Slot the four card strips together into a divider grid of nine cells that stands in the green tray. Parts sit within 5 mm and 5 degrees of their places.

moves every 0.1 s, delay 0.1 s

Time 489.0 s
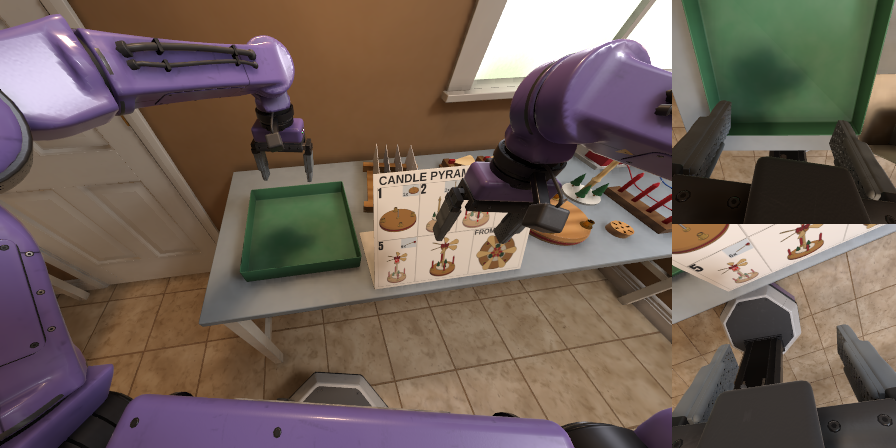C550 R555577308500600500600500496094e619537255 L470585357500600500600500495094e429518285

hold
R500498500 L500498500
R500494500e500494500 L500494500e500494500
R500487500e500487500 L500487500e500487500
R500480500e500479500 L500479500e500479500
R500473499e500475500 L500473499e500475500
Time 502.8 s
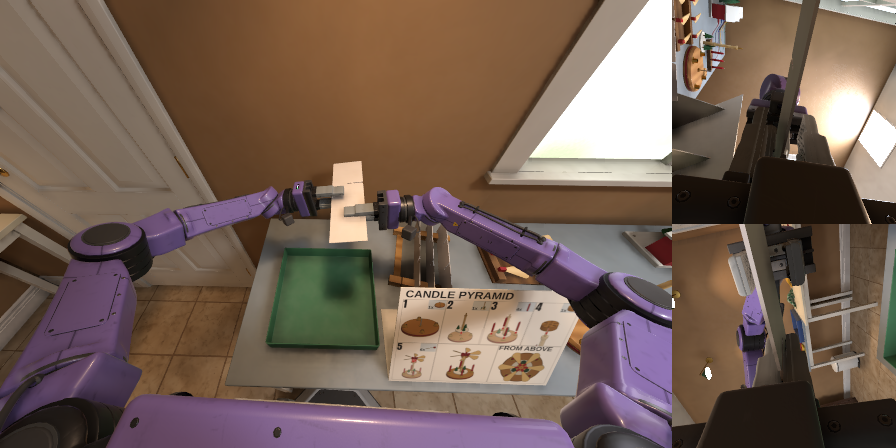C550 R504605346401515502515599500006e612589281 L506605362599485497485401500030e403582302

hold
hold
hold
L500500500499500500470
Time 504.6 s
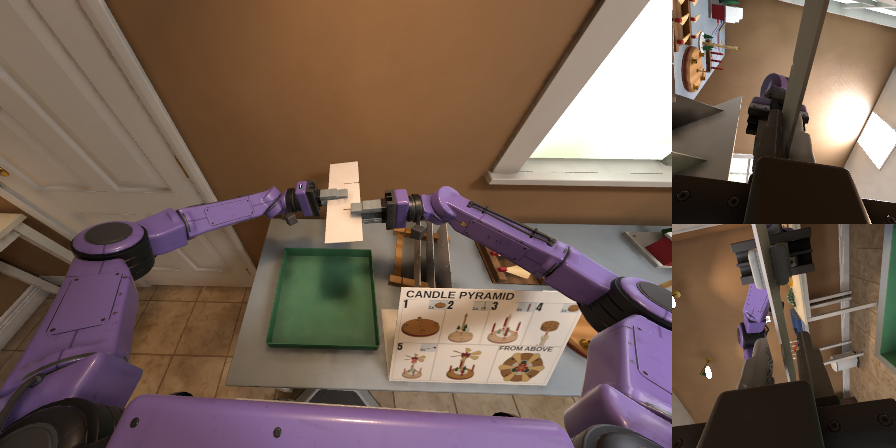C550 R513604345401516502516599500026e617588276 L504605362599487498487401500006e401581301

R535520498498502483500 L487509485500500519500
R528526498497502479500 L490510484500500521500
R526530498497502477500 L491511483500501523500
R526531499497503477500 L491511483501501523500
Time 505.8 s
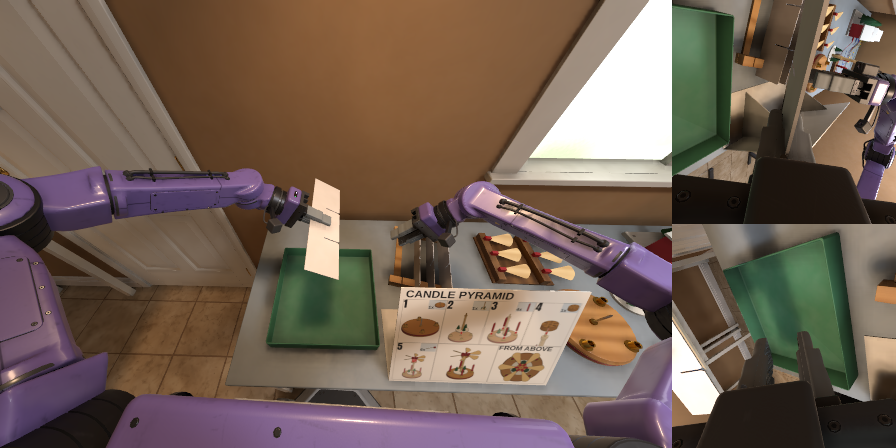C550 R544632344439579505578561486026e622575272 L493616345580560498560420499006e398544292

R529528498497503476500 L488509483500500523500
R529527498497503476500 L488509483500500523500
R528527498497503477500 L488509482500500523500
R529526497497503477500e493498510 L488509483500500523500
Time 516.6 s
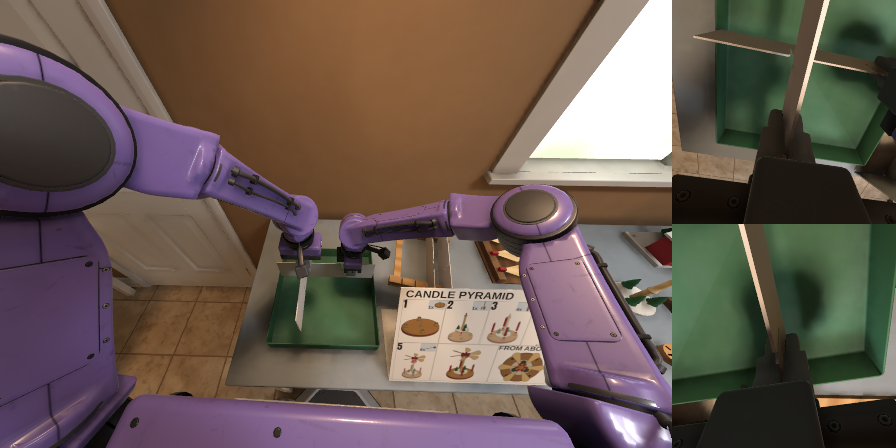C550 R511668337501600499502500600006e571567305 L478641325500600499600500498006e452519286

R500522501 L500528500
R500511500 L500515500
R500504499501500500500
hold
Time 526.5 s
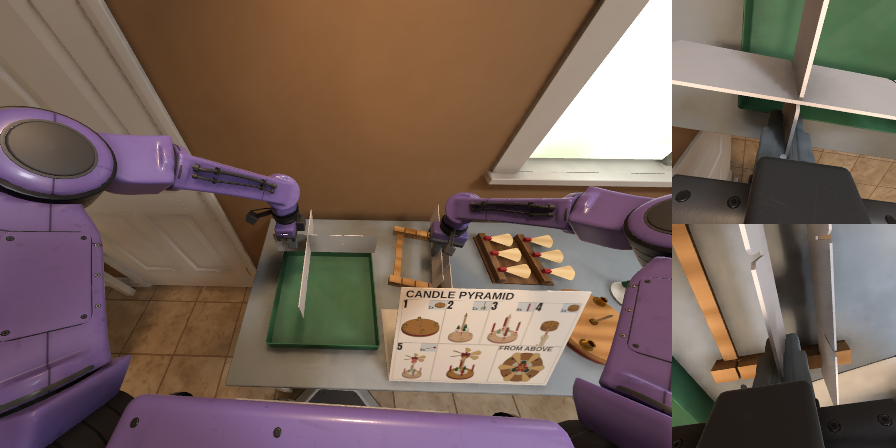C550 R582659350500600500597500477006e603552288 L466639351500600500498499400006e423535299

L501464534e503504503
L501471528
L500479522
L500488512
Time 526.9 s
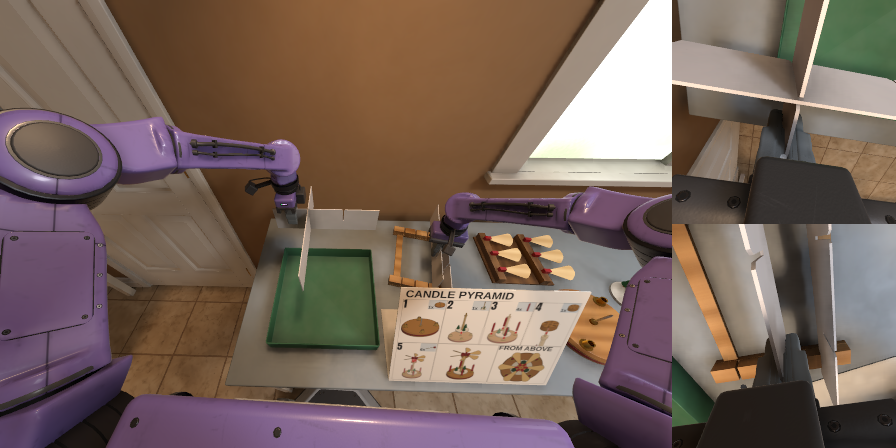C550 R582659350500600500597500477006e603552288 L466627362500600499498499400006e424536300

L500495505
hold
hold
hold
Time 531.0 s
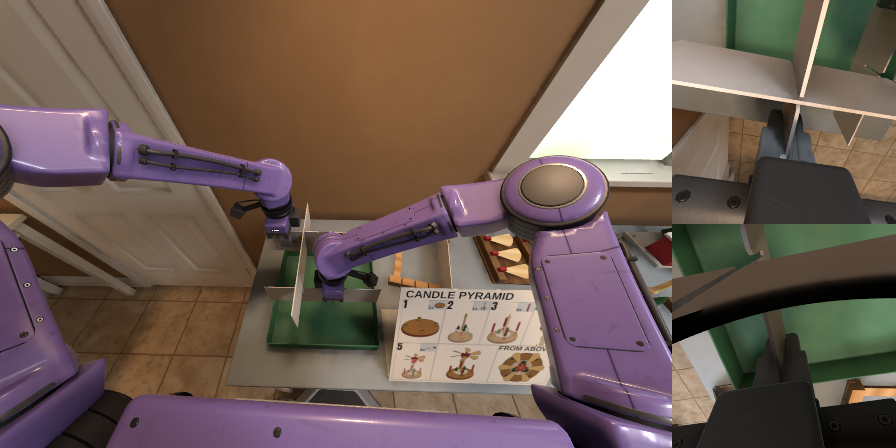C550 R498652311500600500502500600006e566550301 L466625337499600500498500400006e417523287

R500502500 L500501500
R500510500 L500507500
R500520501 L500514500
R501525500 L500520500
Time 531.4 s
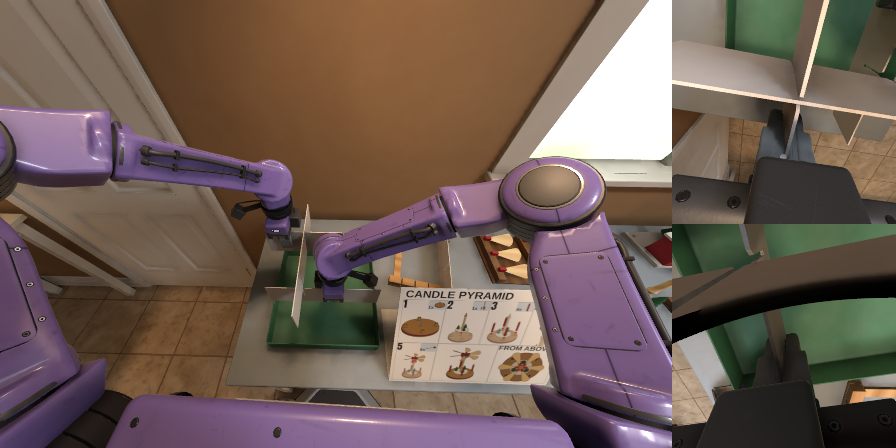C550 R498655311500600500502500600006e565552302 L466627337500600500498500400006e418524288

R500526501 L500523501e502511510
R500525500 L500525501
R500526500 L500528500
R500530500e493522505 L500534500
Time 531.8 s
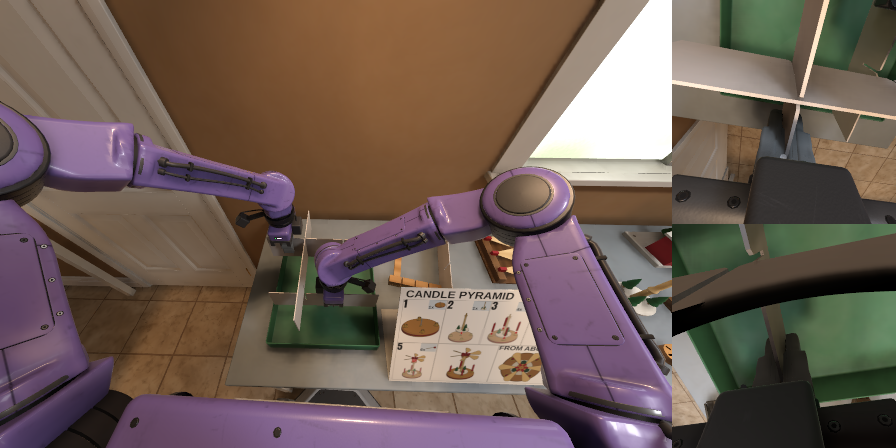C550 R498664311500600500502500600006e562557304 L466636337499600499498499400006e419527292

R500534500 L500540500
R500530500 L500537500
R500522500 L500528500
R500511500 L500514500
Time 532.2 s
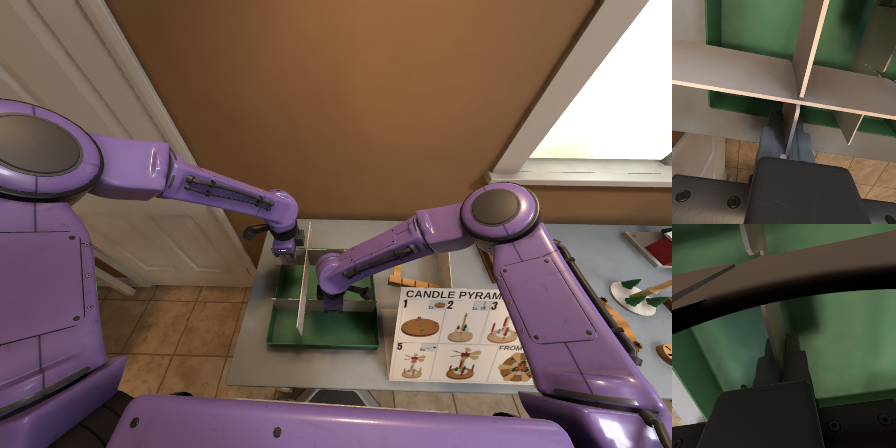C550 R498675311500600500502500600006e560564305 L466648337499600499498499400006e423533297

L500506499
hold
hold
hold
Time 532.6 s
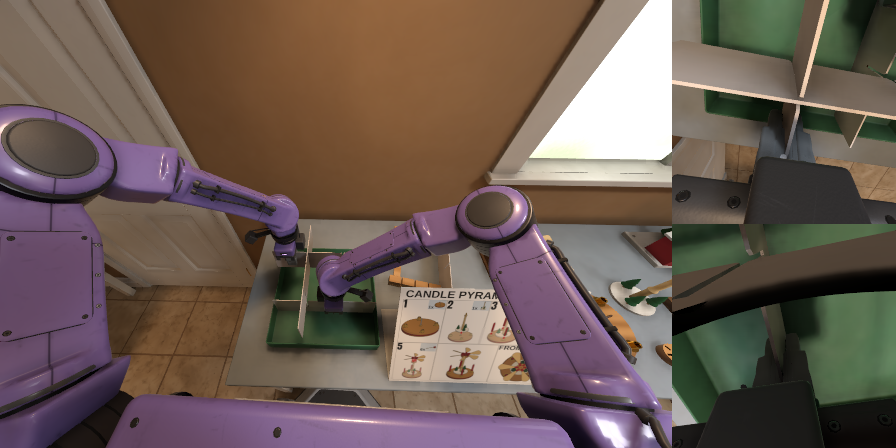C550 R498676312500600500502500600006e559565305 L466650338500600500498500400006e424534299

L500503500
L500507500
L499511500
L500514500
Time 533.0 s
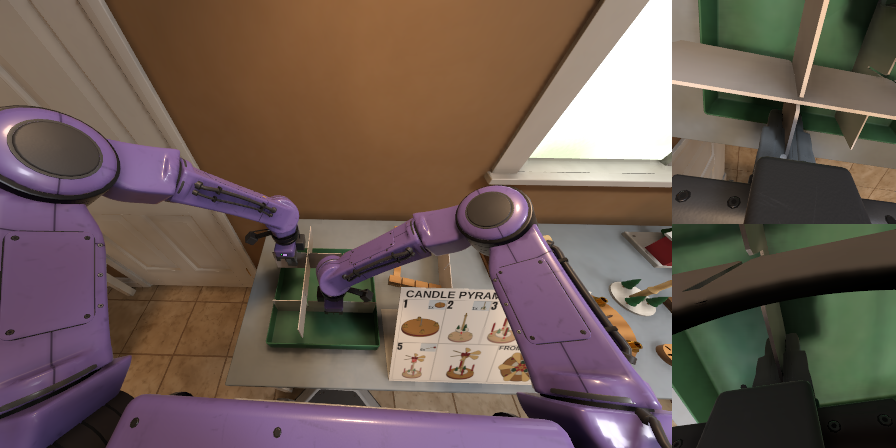C550 R498676312500600500502500600006e559565305 L466651337500600500498500400006e424535299

L500518500
L500522500
L500526500
L500527500e506517510
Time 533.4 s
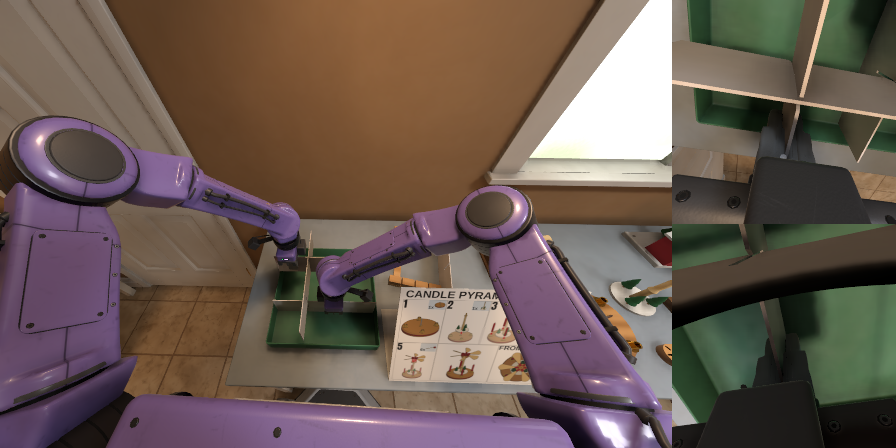C550 R498676312500600500502500600006e559565305 L465658337499600499498499400006e426538301

L500526500e506517509
L500524500e506518509
L500525499e507517508
L501527500e508519509
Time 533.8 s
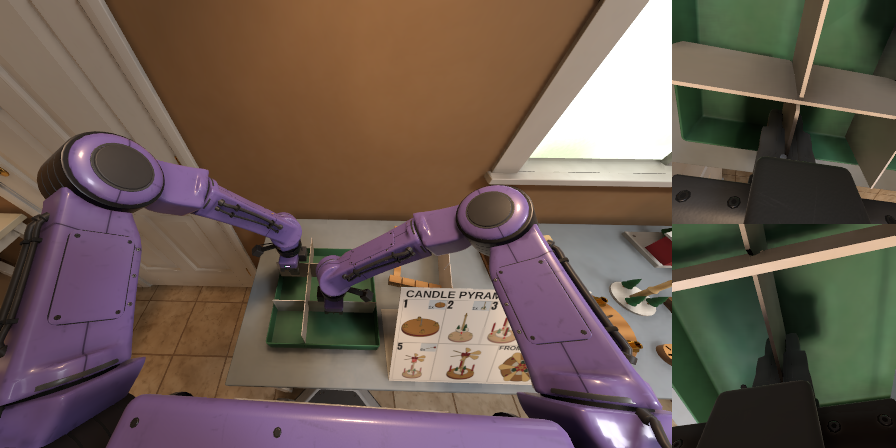C550 R498676312500600500502500600006e559564305 L466668337499600499498499400006e429545305

L500525500e508518508
L500520500e506514506
L500512500e504508503
Le501503501
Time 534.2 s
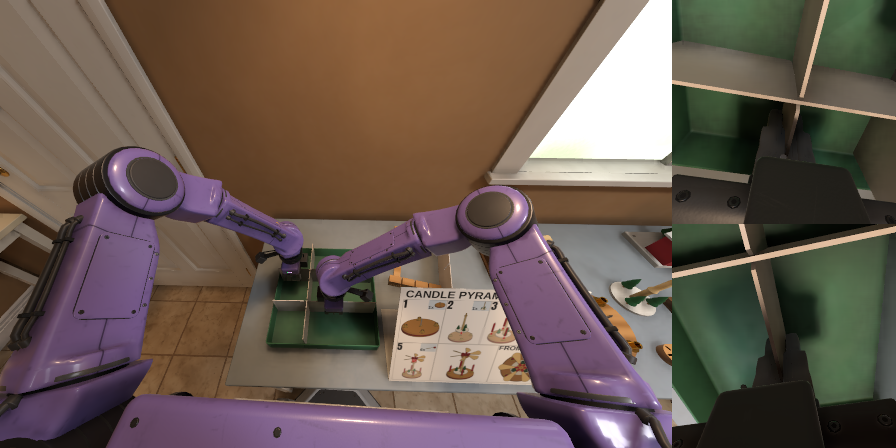C550 R498676311500600500502500600006e559565305 L466676337500600500498500400006e431551307

hold
R500501500
hold
R500501500500500500520 L500501500500500500520
hold
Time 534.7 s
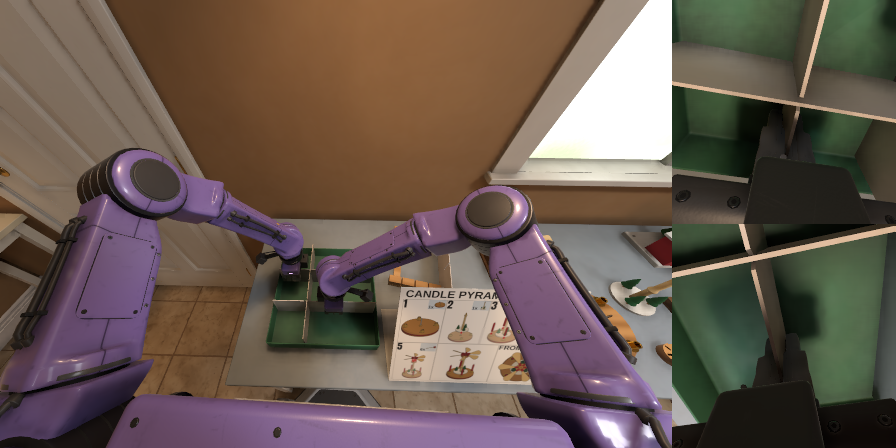C550 R498676312500600500502500600006e559565305 L466676338500600500498500400006e431551308

hold
hold
R500497500 L500497499
R500483500 L500483499
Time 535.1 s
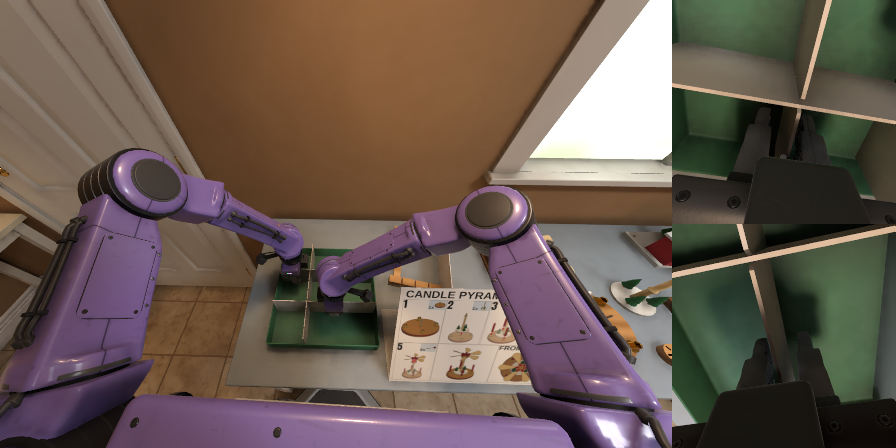C550 R498676311500600500502500600026e559565305 L466676337500600500498500400026e431551307

R500466501e510477496 L500467500500500500504
R501450502e515469494 L501453501499499499500
R502444505500501500500e518467492 L502450500497498498500
R506454518500504500500e518476493 L504457502494495495500
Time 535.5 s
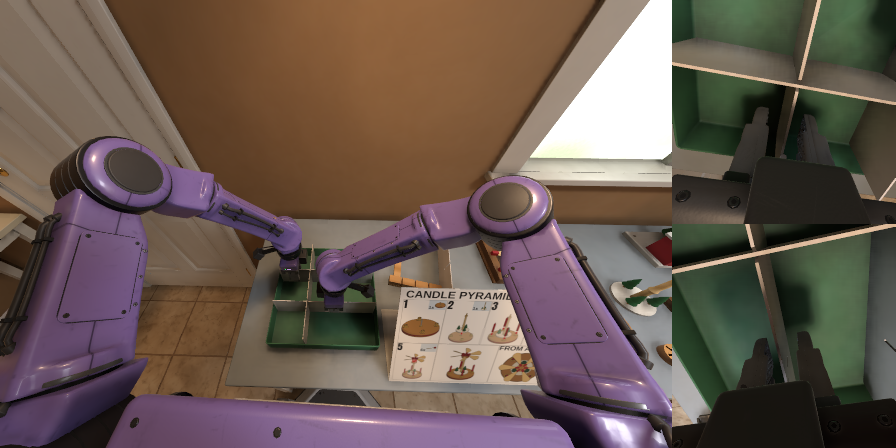C550 R498664312500600500502500600026e564555303 L466665337500600500498500400030e426542303

R511469534500507500500e516490496 L506469503490492491500
R516486549499510499500e515502499 L508479506487490488500
R521495555499512499500e513508501 L509483507485488486500
R527500548499515500500 L509485507485488486500
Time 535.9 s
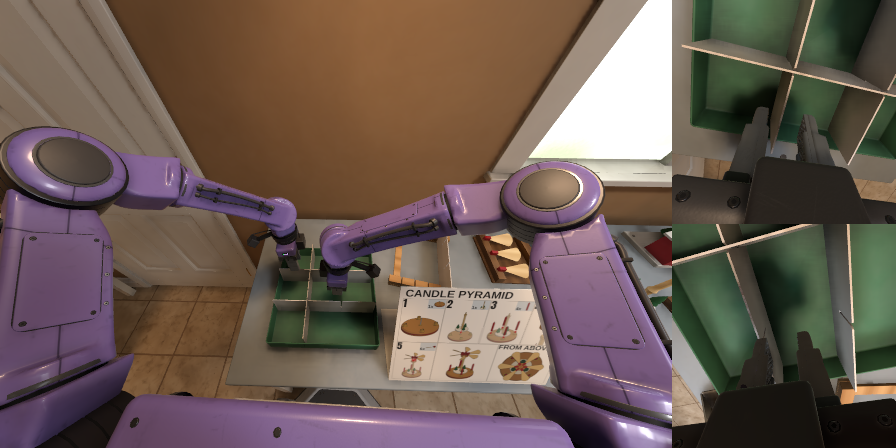C550 R501654322500600501509499600026e568553303 L467654339509599491506491401030e419542302

R532500536500518500500 L510484506486488486500
R536500523501521500500 L510483505486488487500
R538499517501522500500 L510482505486488487500
R540500514501523500500e523495493 L509483506486488487500
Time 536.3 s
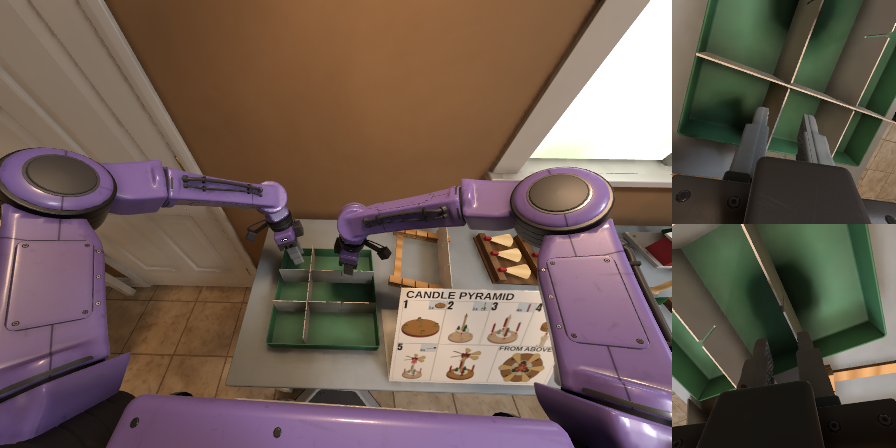C550 R511654335500600499529501596026e574554302 L471649340527593477517472406030e411548302

R540500514500523500500e523497493 L509483507486488486500
R539500514500523499500e521498493 L509483507486489486500
R539500514500523499500 L510482507486488486500
R539499513500523500500 L510482507486488486500
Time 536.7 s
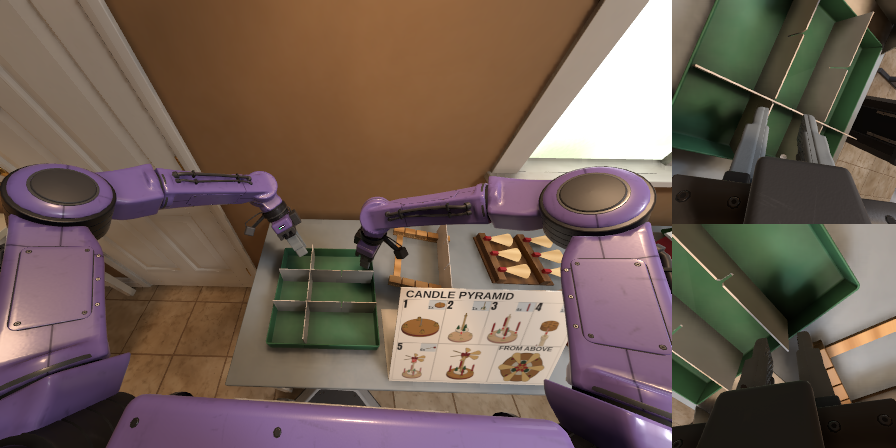C550 R525654340500600500554500584026e582553299 L474643343546583467524453415030e407554302

R540500513500524500500 L509482507486488486500
R540500513500524500500 L509482508486488486500
R540500512500523500500e518500492 L509481509486488486500
R542500507500523500500 L508481509486488487500
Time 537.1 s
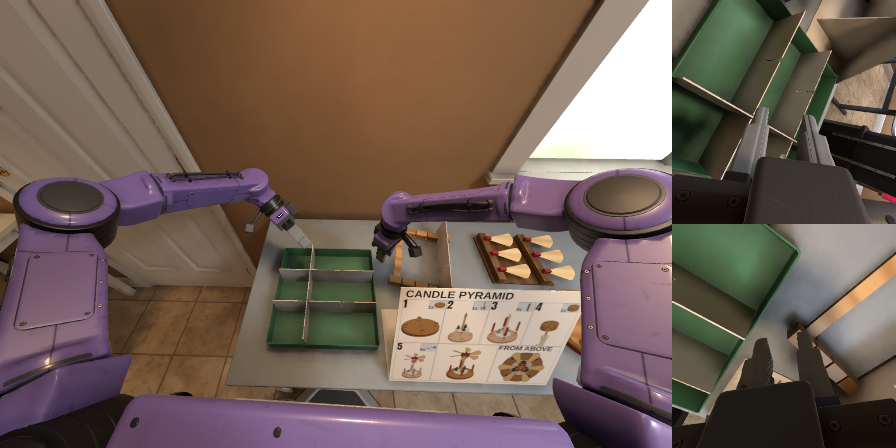C550 R539654345500600500576500565026e588551297 L477636345563567462525436428030e405560302

R543500502500523500500 L508481508486489487500
R545500497500523499500 L509481508486489486500
R545499495500523499500 L509480509486488486500
R545500494500523500500e523496483 L508481510486488486500
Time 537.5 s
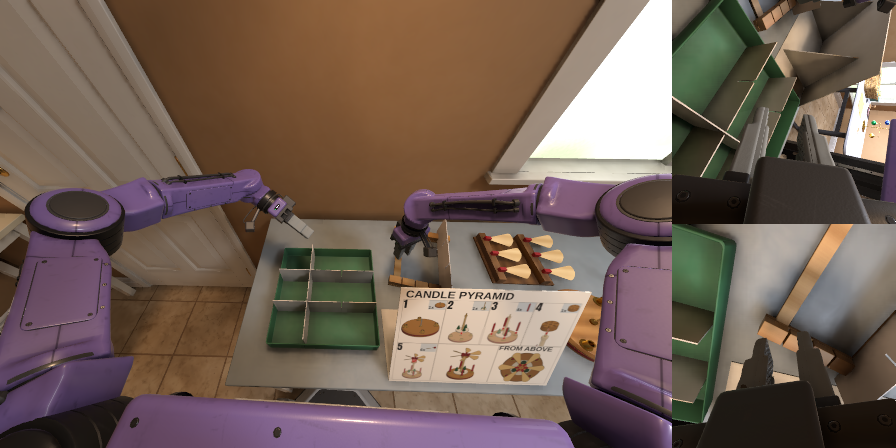C550 R554654347500600500591500542026e595550292 L480630349578550462523421444030e403565302

R544500493500523500500e524498482 L507481510486488486500
R545500494500523500500 L508481510486488486500
R545500494500523500500 L508481510486488486500
R546500494499523500500 L507480511486488487500
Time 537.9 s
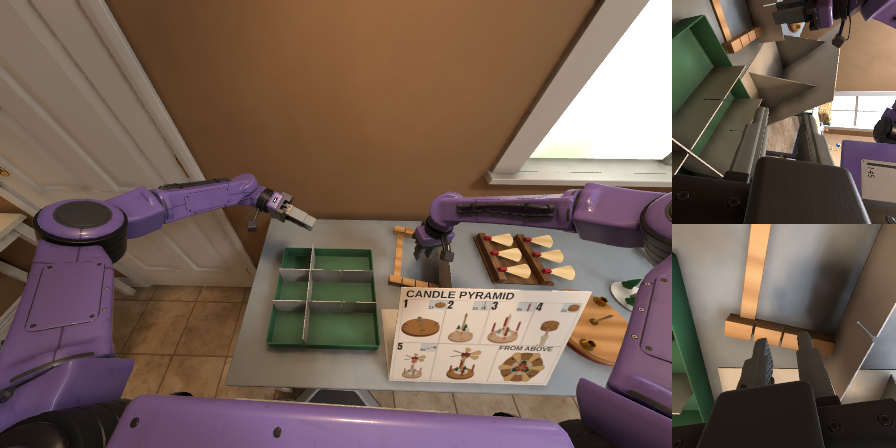C550 R569653344500600500599500515026e603548286 L483623352590530467516409461030e402569302

R545500493499523500500 L506481511486488487500
R541499494500521499500e516500485 L506480511486488486500
R536500495500518499500 L506481511486488486500
R523500497500512499500 L506480511486488486500
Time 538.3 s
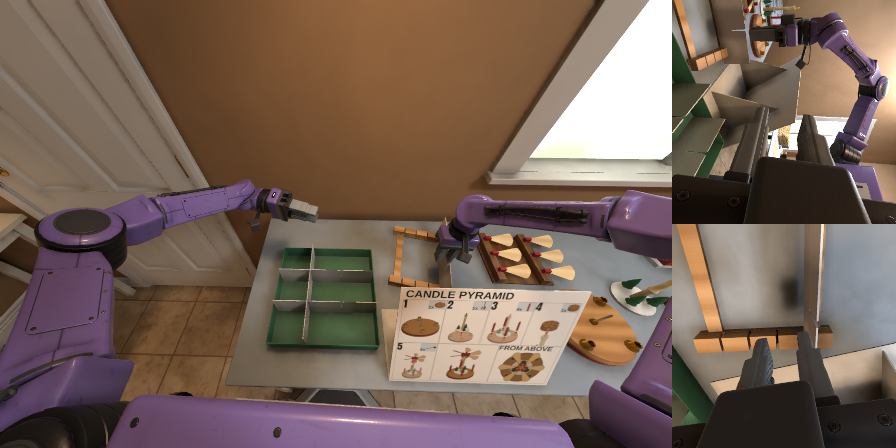C550 R586653342500600500599500484026e611548279 L486615356598507479503402481030e399574300

L506481511486488487500
L505483511487489488500
L503486510489490489500
L502491506
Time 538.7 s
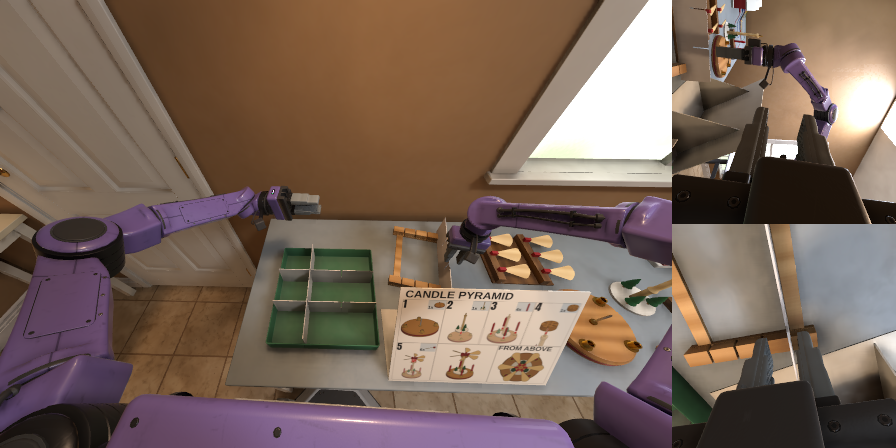C550 R590654342500600500597500477026e611548278 L487610360599492492491400495030e397576299

L501496503497497496500
hold
hold
hold
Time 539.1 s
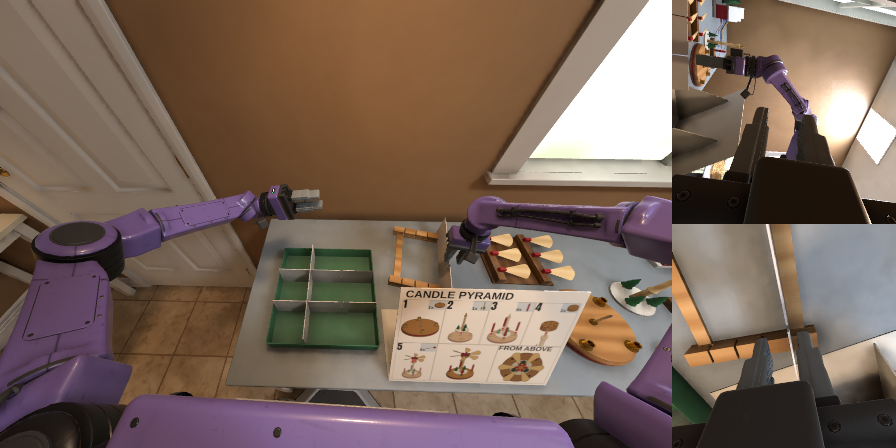C550 R590654342500600500597500477026e611548278 L488607362599485498485401500030e396578298

R500512499
R501524499
R501538499
R501543500
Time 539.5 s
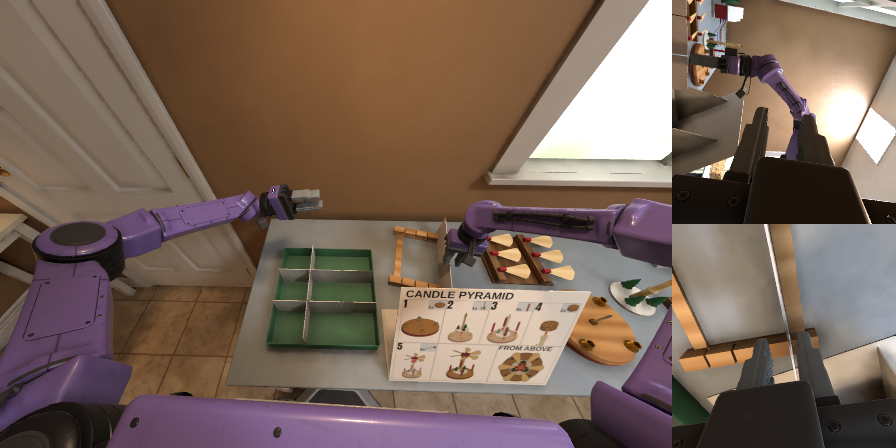C550 R591660342500600500597500477026e610551281 L488607362599485498485401500030e396578298

R500543500e495525514
R500537500
R499524500
L500499499
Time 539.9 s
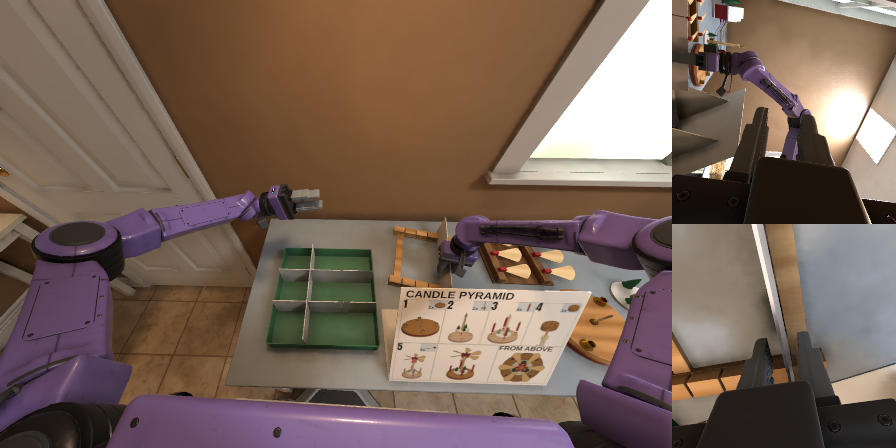C550 R591673341500600499597500477026e609557285 L488607362599485498485401500030e396577298

hold
hold
hold
R500500499500500500474
hold
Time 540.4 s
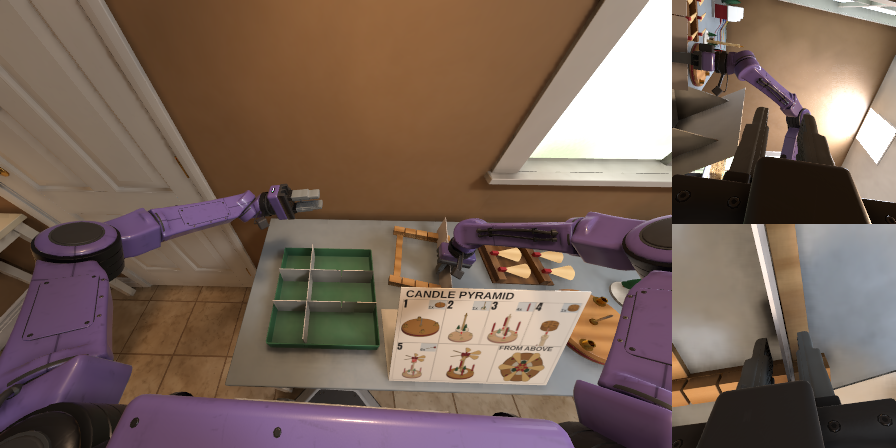C550 R591674342500600500597500477018e608559286 L488607362599485498485401500030e396577298

hold
hold
R500498500
R500493501
R501485501
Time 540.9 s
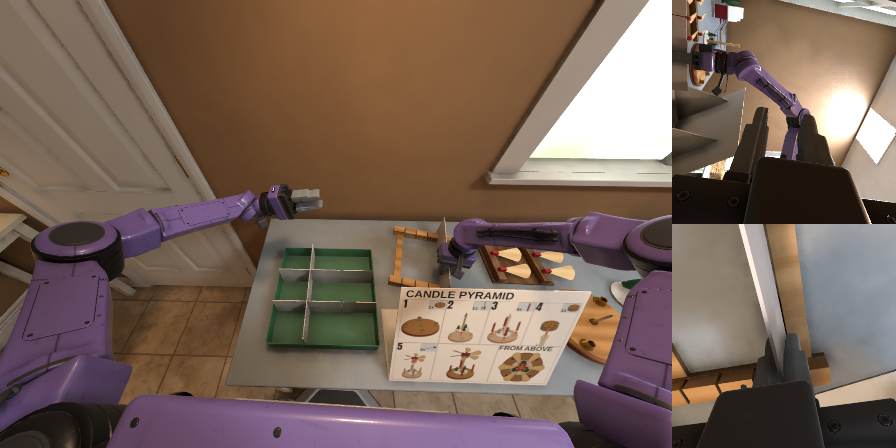C550 R591673341500600500597500477006e608558286 L488607362599485498485401500030e396577298

R500476500
R500469499
R500467499
R500470499e506486488
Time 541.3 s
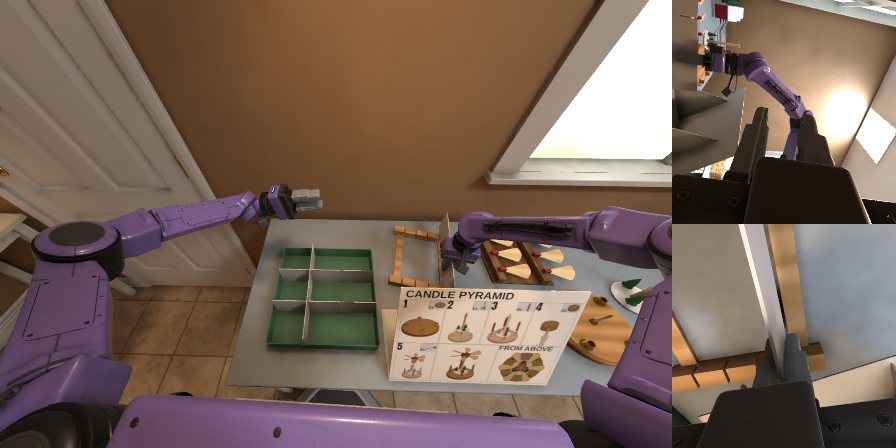C550 R591666341500600500597500477006e609554284 L488607362599485498485401500030e396577298

R500480500
hold
hold
hold
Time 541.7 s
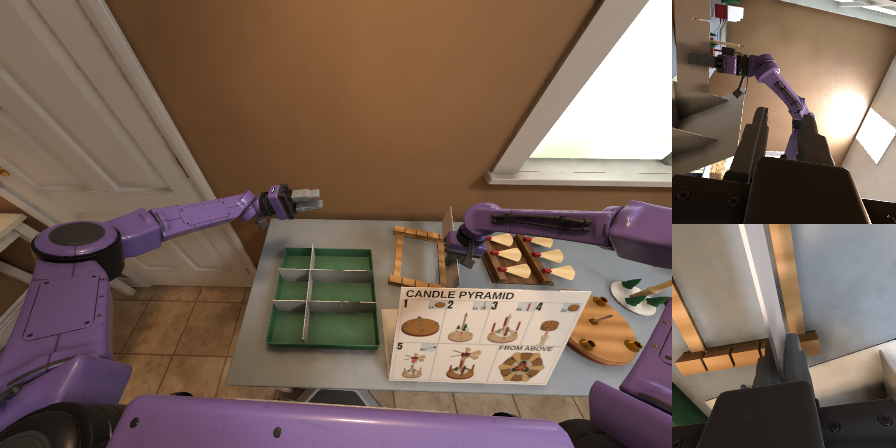C550 R591659341500600500597500477006e611551280 L488607362599485498485401500030e396577298

hold
R493488501500500503500
R485477501501499507500
R471469502502498513500
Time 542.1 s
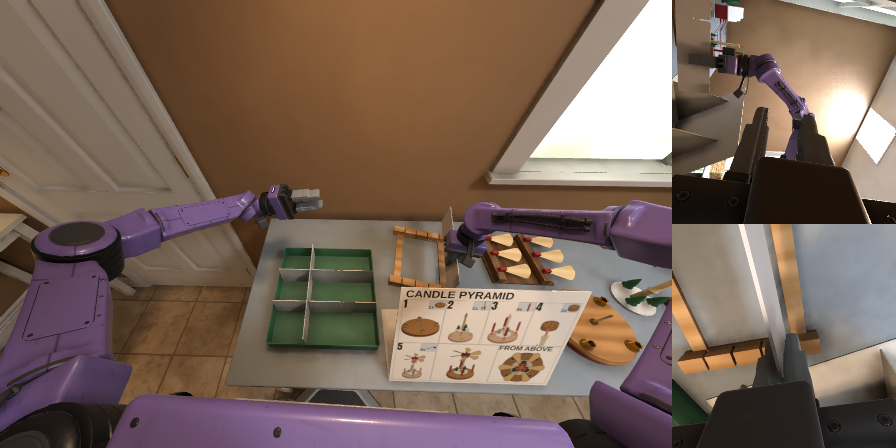C550 R590657342499600500597501477006e611550280 L488607362599485498485401500030e396577298

R460471502502497518500
R452473503502497522500
R450474504502497523500e513511490
R449474503503497524500e513514491
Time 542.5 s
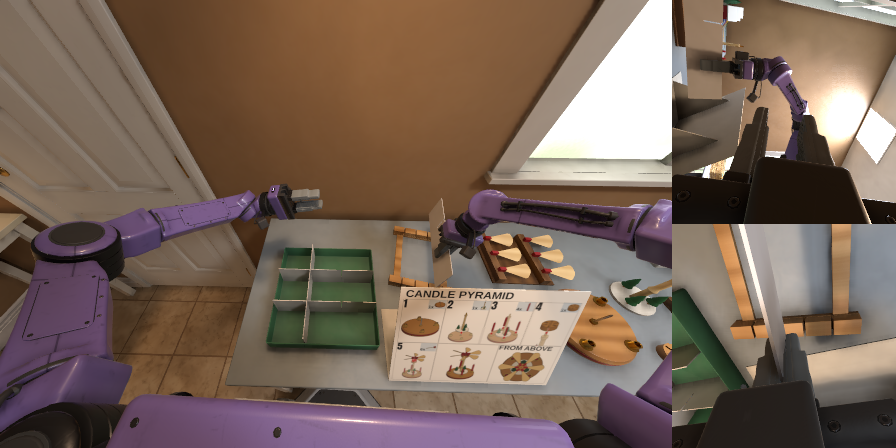C550 R576647343478598502596522480006e614549276 L488607362599485498485401500030e396577298

R449473503503498524500e511514493
R449472503503498524500e508515496
R449472503503497524500
R449472503503497524500
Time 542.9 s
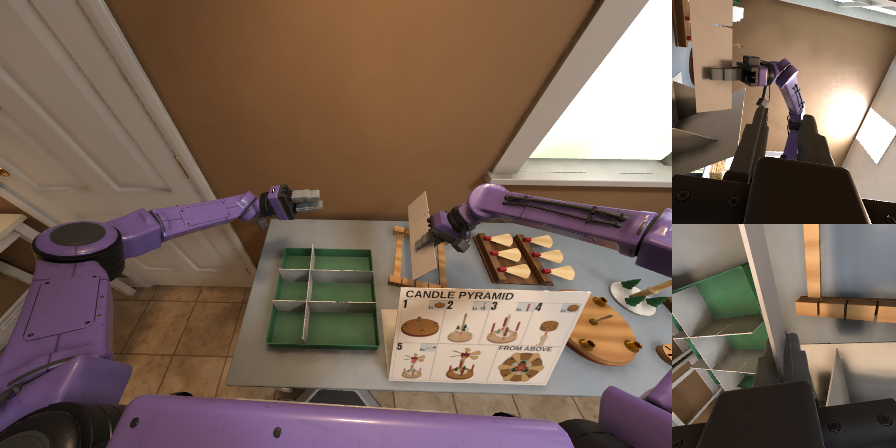C550 R558638344452588504586548484006e618554273 L488607362599485498485401500030e396578298

R450472503503497524500
R450471503503497524500
R451471503503497524500
R451470503503497524500
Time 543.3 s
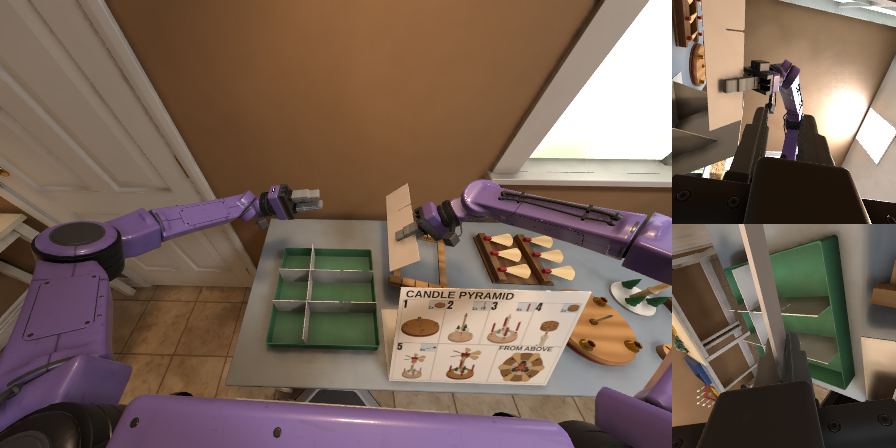C550 R539627345427568505568573490006e618559275 L488607362599485498485401500030e396578298

R451470503503497524500
R451470503503498524500
R451470502503498524500
R452470502503498524500
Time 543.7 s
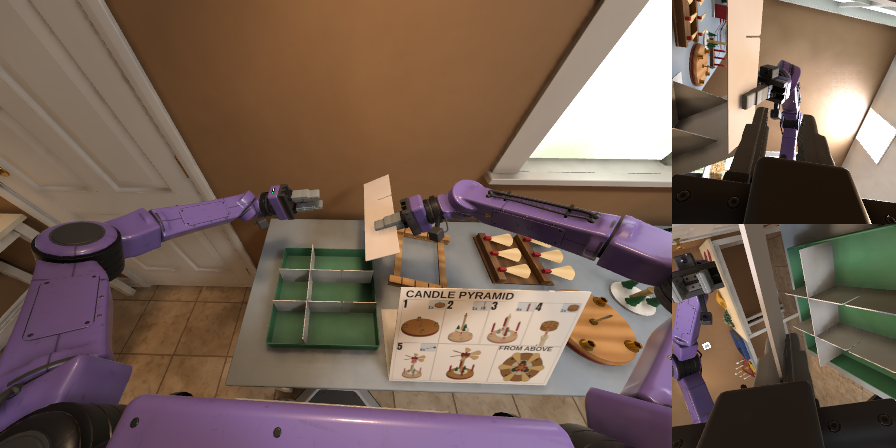C550 R522616346411546504545589495006e617565279 L488607362599485498485401500030e396578298

R453470502503497524500
R457472502502497523500e488529515 Le500501500
R463476502502498520500
R476485501501499513500
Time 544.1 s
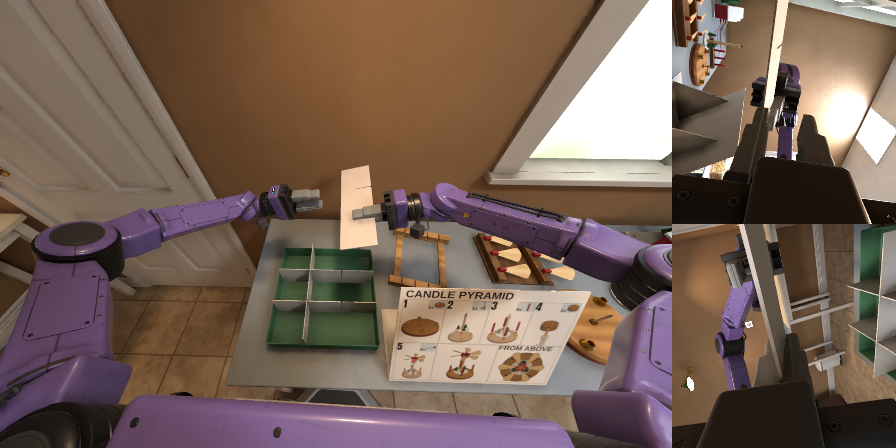C550 R508607346403523501523597499006e614571283 L488607362599485498485401500030e396578298

R488492501
hold
hold
hold
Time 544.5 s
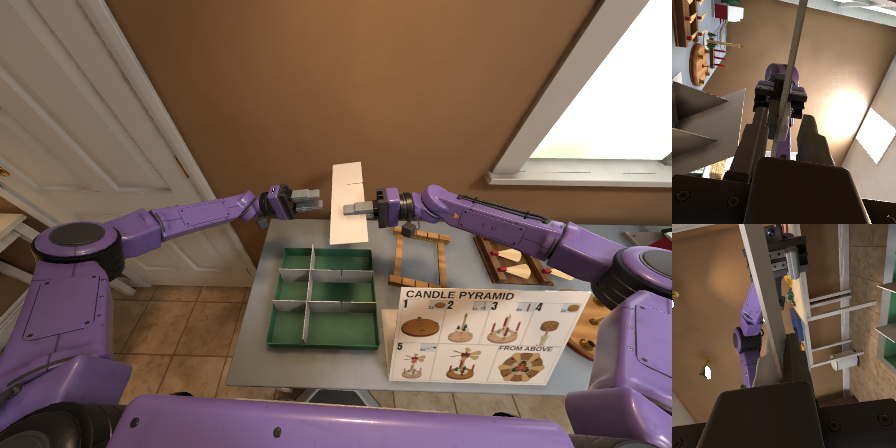C550 R504604347401515501515599499006e611576285 L488607362599485498485401500030e396578298

L512498499
L525495499499499500500
L539493498
L545492498
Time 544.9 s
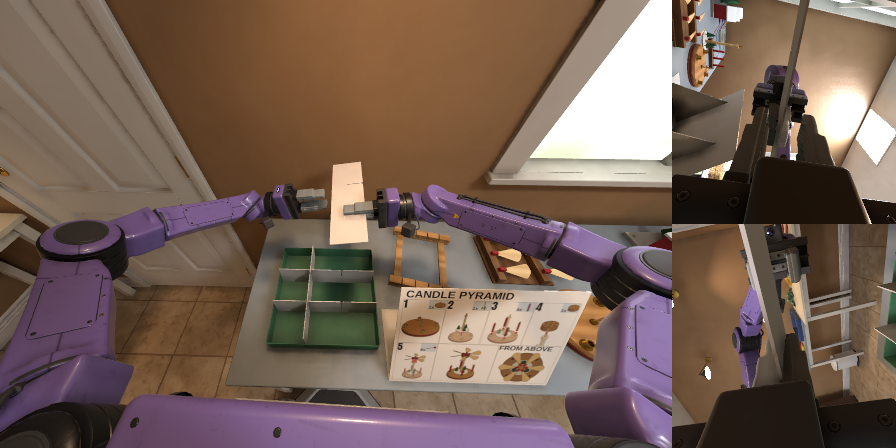C550 R504604347401515501515599499006e612576285 L495606361599485498485401501030e399577300

L544493498
L538493499
L524496500
L511498500
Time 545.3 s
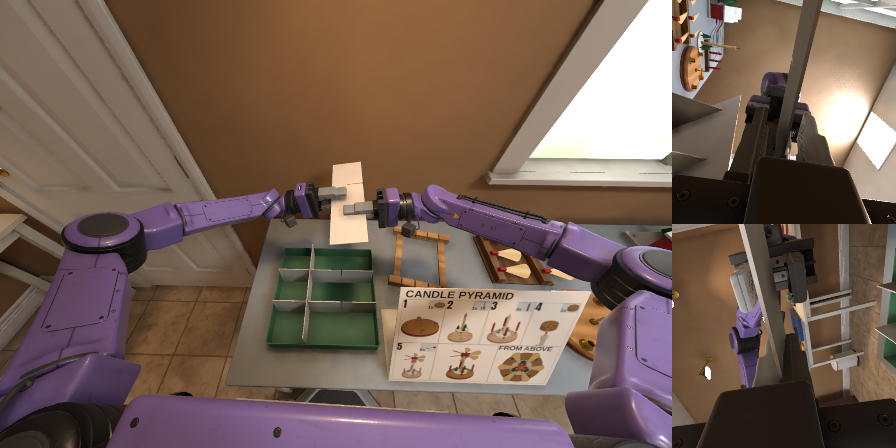C550 R504605347401515501515599499006e611576285 L507604361599485498485401501030e403577303

hold
hold
hold
L500500500500500500470
